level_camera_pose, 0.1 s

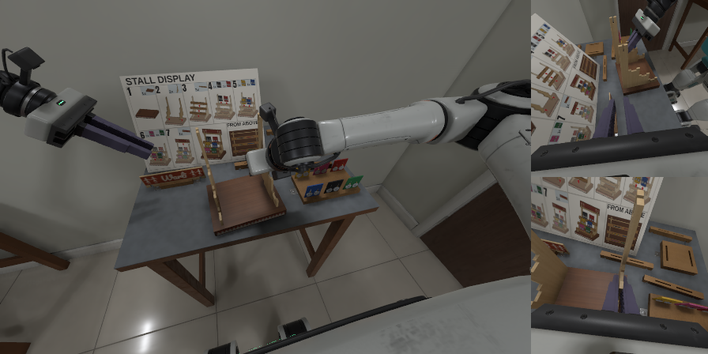R -5 355 380, -21 76 61, 94 0 33, 6. L -294 267 349, 69 71 16, 23 0 -97, 19. Base. Head -14 46. Camera 1239, 0 72 69, 100 0 0
R499589345479576561594500533006 L427567337569571516523500403019 B500500500 E500500

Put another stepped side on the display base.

R499589345479576561594500533000 E499500
